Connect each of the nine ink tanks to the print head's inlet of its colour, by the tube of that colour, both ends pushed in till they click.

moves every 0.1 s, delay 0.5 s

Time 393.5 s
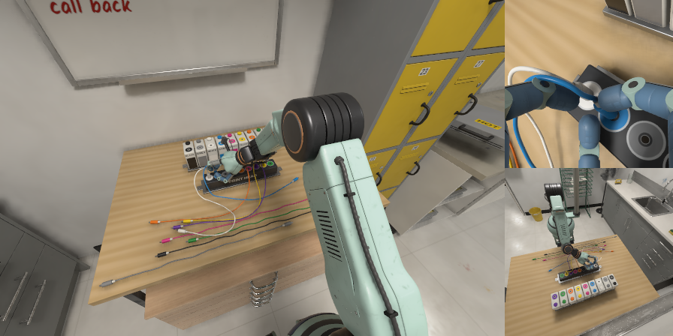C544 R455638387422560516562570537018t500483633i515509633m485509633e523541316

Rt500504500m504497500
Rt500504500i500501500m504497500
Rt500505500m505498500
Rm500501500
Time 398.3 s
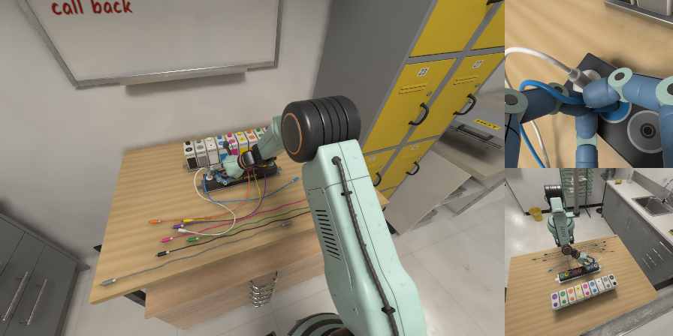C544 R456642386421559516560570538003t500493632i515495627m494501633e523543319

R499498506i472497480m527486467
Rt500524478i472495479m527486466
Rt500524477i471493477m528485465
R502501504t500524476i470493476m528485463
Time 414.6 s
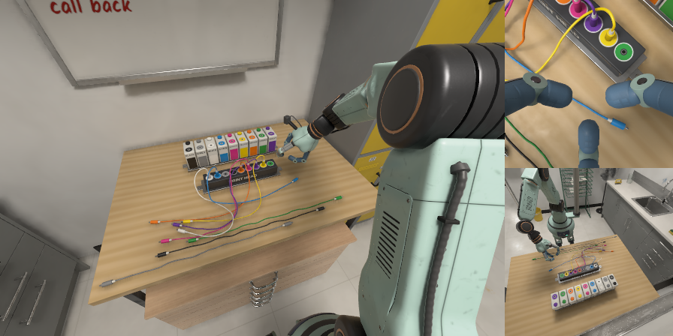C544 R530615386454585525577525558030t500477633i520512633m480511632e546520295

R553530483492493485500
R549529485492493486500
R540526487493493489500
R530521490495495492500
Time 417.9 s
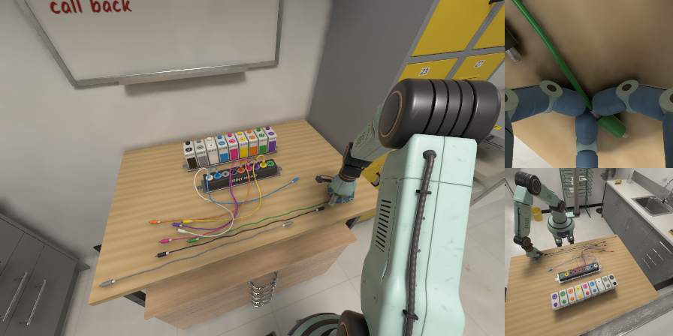C544 R581660365500600500567500574005t500489630i510506631m492502630e559533310

hold
Rt500497500i500499499m498504501
Rt500492501i505502501m493507502
Rt500490501i508504501m490508502
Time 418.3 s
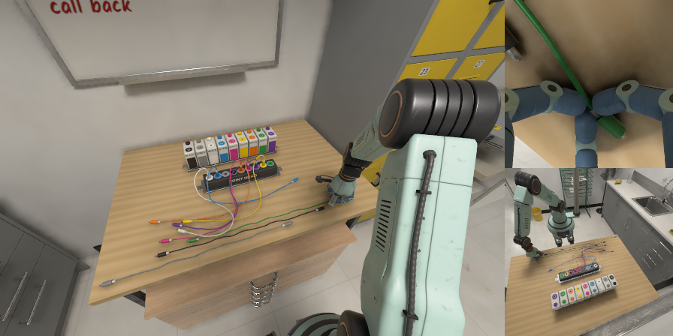C544 R581660365500600500567500574005t500489631i510506632m491502630e559533310

Rt500491501i508504501m491508502
Rt500494501i507504501
Rt500496501i506503501m496503501
Ri504503501
R501501500500499500500t500498501m498501501
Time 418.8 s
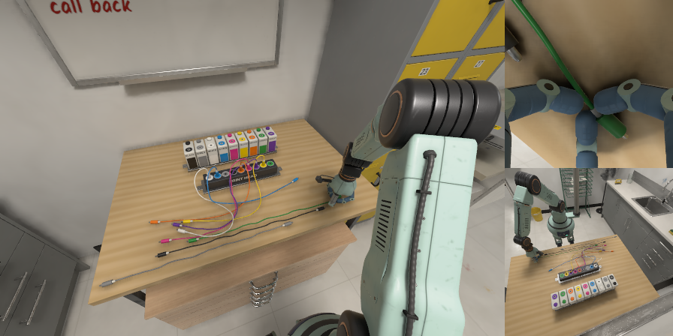C544 R581660365500600500567500574013t500484632i512507632m488506631e559533310

R501501500500495500500t500499501i502502501
R501501499500491501500t500503499i498499499m502499499
R502501499500489501500t500506499i495497498m505497498
R502501500500490500500t500507497i492495496m507496496
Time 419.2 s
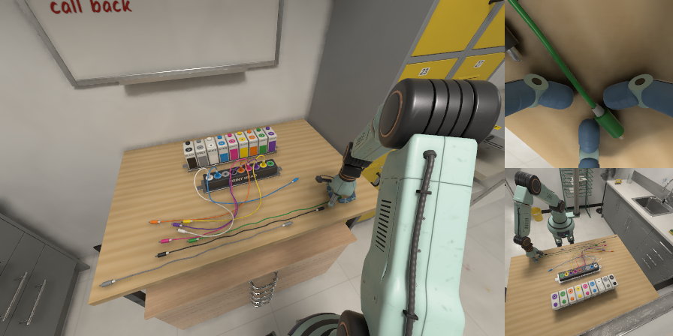C544 R581660365500600500567500574028t500477632i519511632m481511632e559533310

R501500500500492500500
R500500500500494500500t500503499m504498498
Rt500502500i497498500m503498500
R500500500t500502500
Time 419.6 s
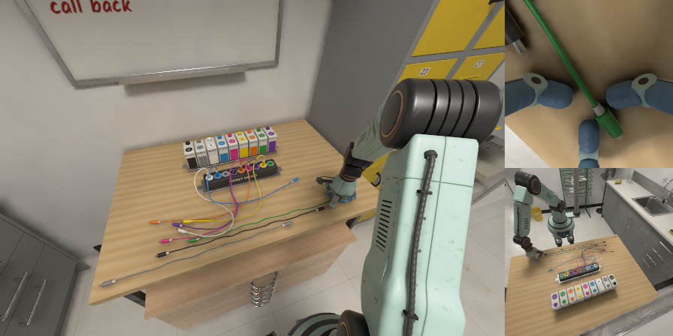C544 R581660365500600500560500580028t500478632i520512632m481511632e560533310

Rt500503500i497499500m503498500
Rt500503500i497498499m504499499
R500500500t500501501i498499500m502500500
Rt500501500i497499499m503499499
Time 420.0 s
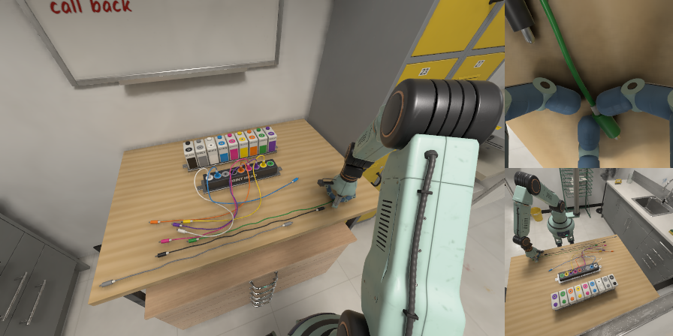C544 R582660365500600500551500586014t500484630i513508629m487507629e560533310

Rt500501500i496499499m504499499
Rt500503499i495498498m505498498
Ri495498499
hold
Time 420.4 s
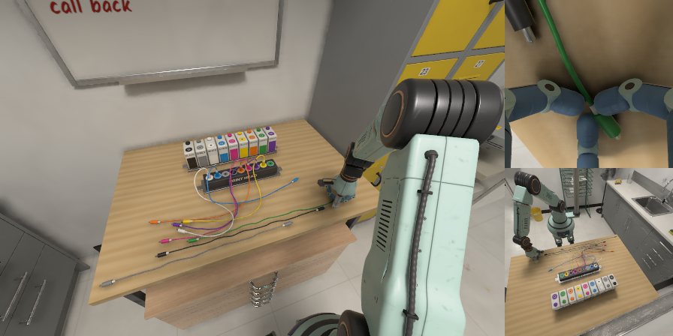C544 R582660365500600500551500586010t500488630i512506629m488506630e560533310

Rt500502500m506499498
Ri495498498
Ri494498498
Rt500502499m506498497
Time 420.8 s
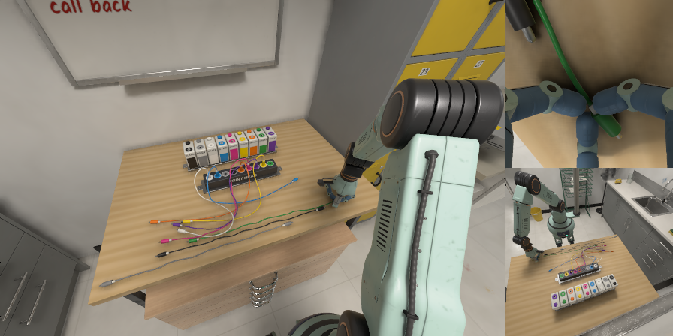C544 R582660365500600500551500586008t500489630i512505630m489505630e560533310

Rm507498497
hold
Rt500502499i493498497
hold
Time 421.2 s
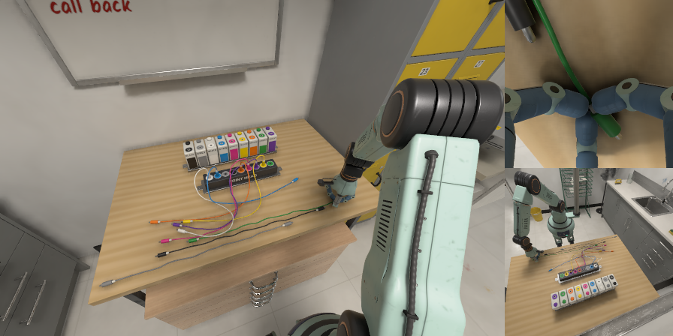C544 R582660365500600500551500586006t500491630i512505630m489504631e560533310

Rt500502499
hold
hold
Rt500501500i494499498m505500498
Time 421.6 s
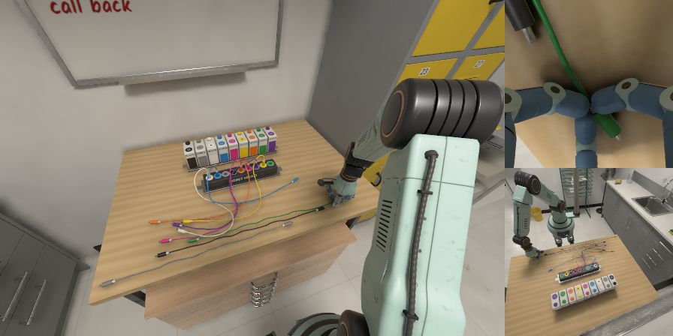C544 R582660365500600500551500586005t500491630i511505631m490503631e560533310

Rt500495501i500502500m499503500
Rt500488502i506505501m493507501
Rt500487502i508507502m491508502
Ri508506502m491508502
Rt500495501m495504501
Rm497502501
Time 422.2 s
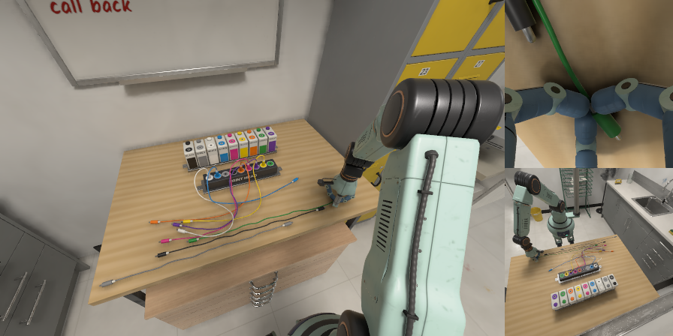C544 R582660365500600500551500586005t500491630i511505631m490503631e560533310

Ri502501501
Ri502501501
hold
Rm498500501
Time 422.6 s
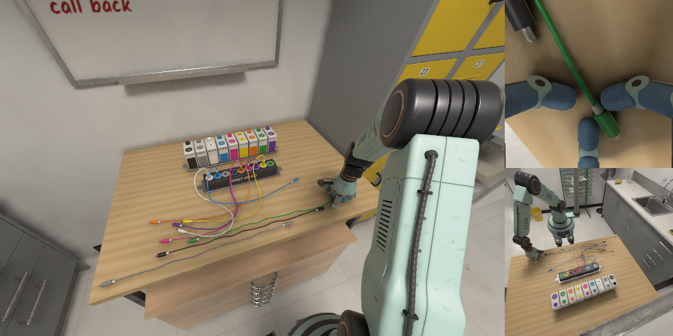C544 R582660365500600500551500586025t500479632i518510632m482510632e560533310

hold
hold
R500497500
R500493500
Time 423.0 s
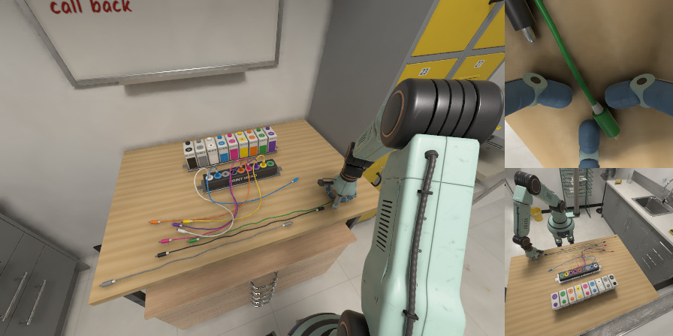C544 R582660365500600500551500586030t500477633i520512632m480511632e560533310

R501487501t500501500i499500500m501500500
R502481502
R506476504
R509474507i499499500
R510477507
R508483505
R504491503
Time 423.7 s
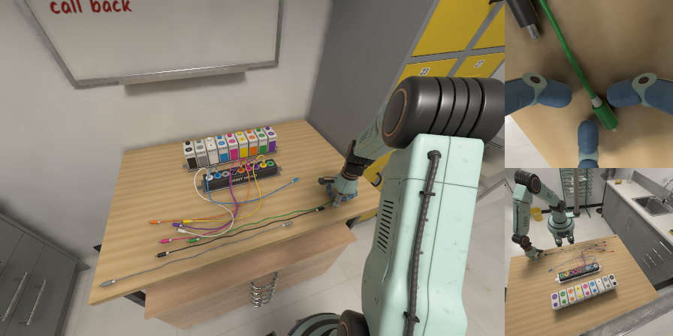C544 R582657365500600500551500586032t500477633i521512633m479512633e559532308

hold
hold
R496507498
R493515495
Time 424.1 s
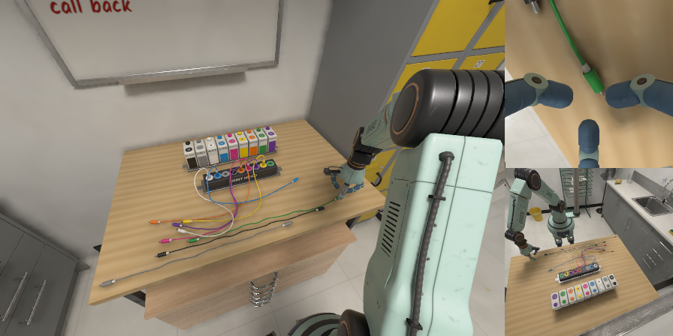C544 R585646367500600500551500586030t500477633i520512633m480512633e559529305

R490523493500501500500
R489527492
R493524494
R497517498t500506500i494497500m506497500
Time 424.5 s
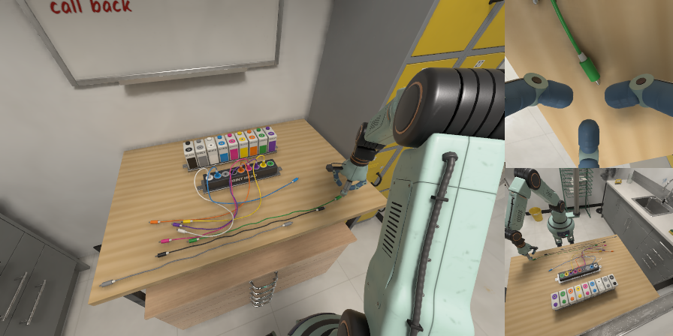C544 R586644368500600500551500586029t500477633i519511633m480511633e560528304

R499512500t500501499i498499499m502499499
R500508500t500503498i496497497m504497497
R500505500t500504500i495497500m505497500
R500504500t500503501i497498501m503498501
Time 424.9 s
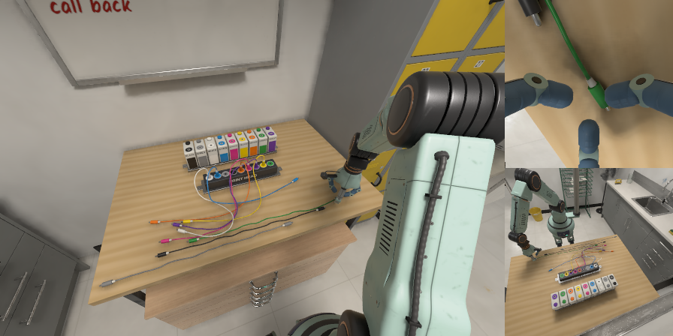C544 R582653365500600500551500586029t500477633i519511633m480512633e559530307

Rt500503501i497498501m503498501
R500502500t500504500i499500500m500501500
Rt500504500
Rt500504500i500501500m500501500
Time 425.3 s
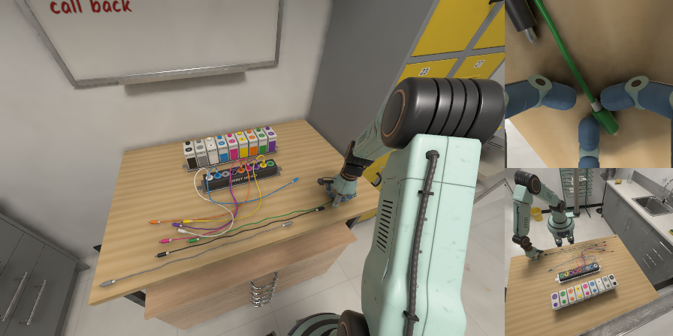C544 R581659365500600500551500586023t500480632i516509632m483510632e560533310

Rt500504500
Rt500504500
Rt500504500
Rt500504501
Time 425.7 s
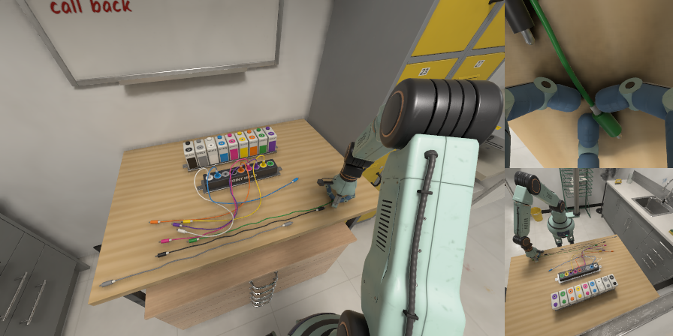C544 R581660365500600500551500586014t500485633i513507632m486507632e560533310

Rt500504501
Rt500504500
Rt500505500
Rt500505500
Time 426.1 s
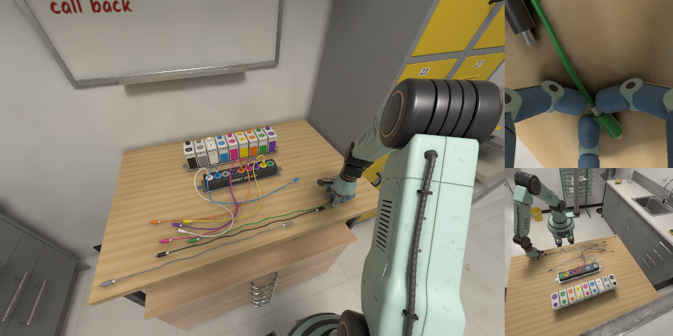C544 R581660365500600500551500586011t500490632i513508632m486508632e560533310

Rt500501500i500499500m500499500
Rt500502498i496497498m504497498
Rt500503497i493495496m507496496
Rt500505496i492494495m508496495
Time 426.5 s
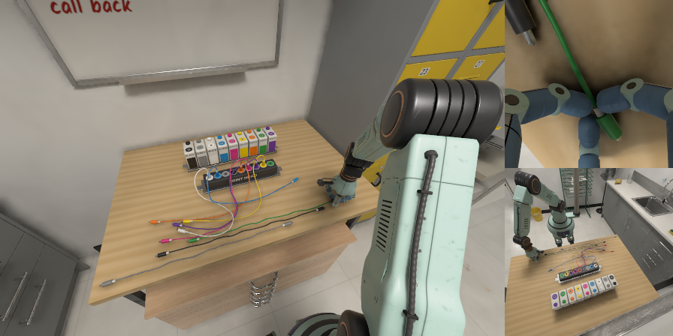C544 R581660365500600500551500586009t500494632i513508632m486508632e560533310

Ri493495496m506497497
Rt500504497
hold
hold
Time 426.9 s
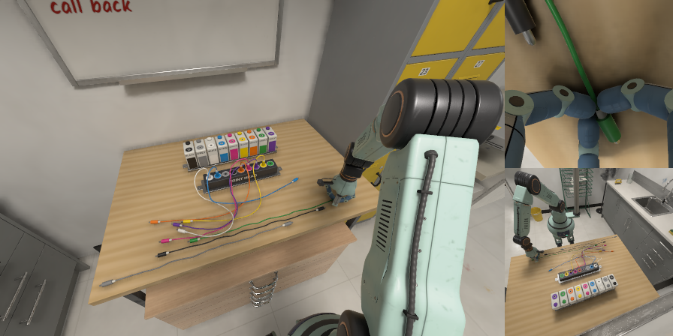C544 R581660365500600500551500586007t500497632i513509632m487507632e560533310

R498494501500501500500
R495486503501502501500
R489474507502506503500t500503499i496496498m502500499
R482464511503511506500
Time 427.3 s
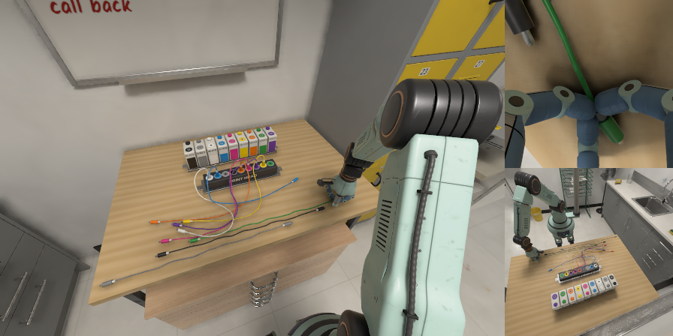C544 R581660365500600500551500586002t500498631i511508631m490505630e560533310

R475459516504514510500t500503498
R468460520504516513500t500504498i495496497m503499499
R462466524504517516500t500504497i494495496m504498498
R457472527503516518500t500505496i493495495m505498497
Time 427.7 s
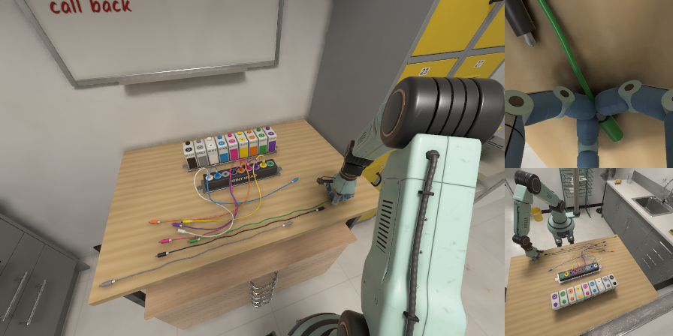C544 R580657365499600501553500585002t500498631i511508631m490505630e559532309

R456476529501514519500
R454478531500513520500m505498497
R454481531499511521500
R453483531499510522500
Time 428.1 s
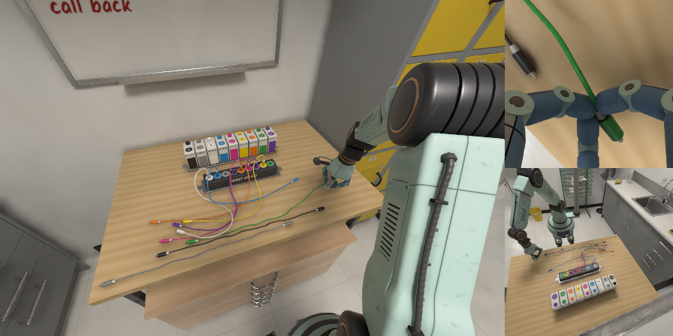C544 R569640372487599508568504573002t500498632i511508632m490505631e555526302

R453486532498509522500
R453489533496509523500
R454495533495508523500
R456502531494507523500
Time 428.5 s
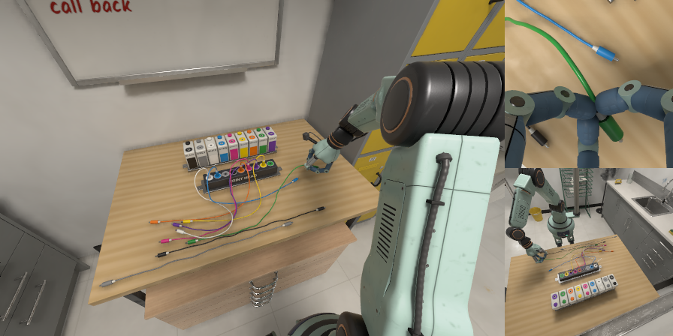C544 R549629385463592515579523556002t500498632i511508632m490505631e553526303

R463514525493506521500
R472525518492505519500
R483530509493504514500
R493530502495503509500
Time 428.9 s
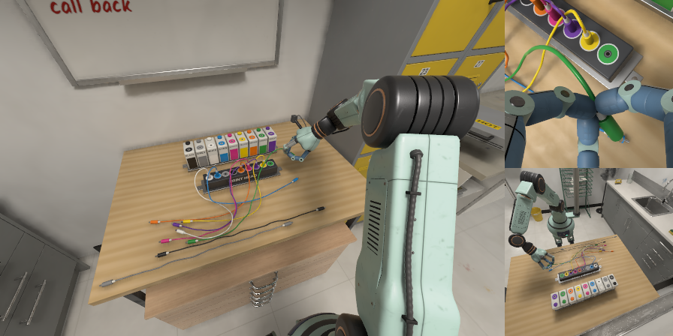C544 R527622399438576519575551543002t500498632i511508632m490505631e552533312

R498522499497502505500t500504497i494495496
R500513499t500503498i495496497m503499498
R501505499
hold
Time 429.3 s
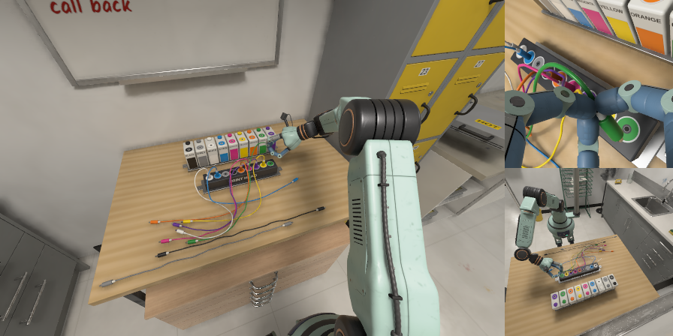C544 R510626410419556517559575530002t500498632i511508632m490505631e551548324

hold
hold
R500504500
R501508500i496496497m503499499
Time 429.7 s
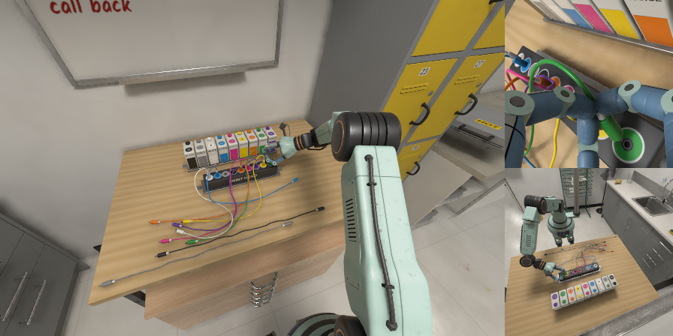C544 R508635410415550517552582524002t500498632i511508632m490505631e551555328

R501509500
R501508500m502499499
R503506499501500497500
R506504497503500495500i495497497m503500498
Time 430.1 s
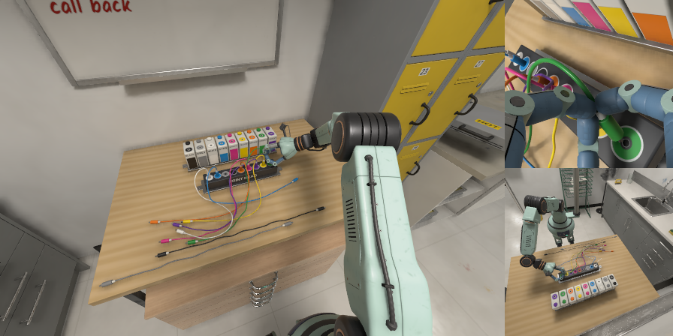C544 R509635410415550517553582524002t500498632i511508632m490505631e551555328

R507503495503501495500t500506496i493497496m504500498
R508504495503501495500
R508504495503500495500
R508504496503500495500
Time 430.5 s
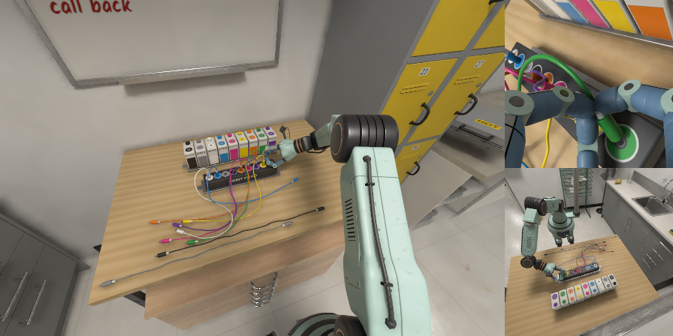C544 R509638410415550517552582524003t500497633i512507632m490504631e552557329

R507504496503500494500
R506503496502500495500
R504503497501500497500
hold
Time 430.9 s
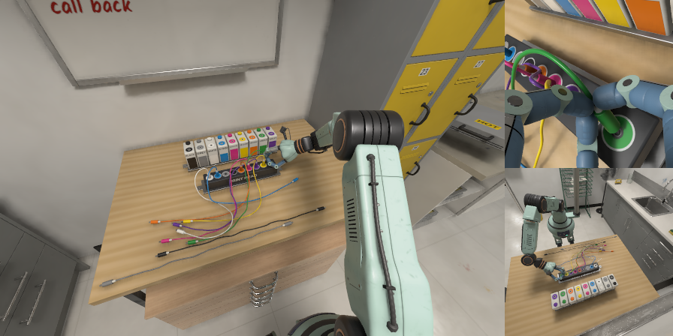C544 R511639409419555520558576528004t500496633i514504633m490504631e551553327

hold
hold
hold
R501507499t500508494i488498493m505498496
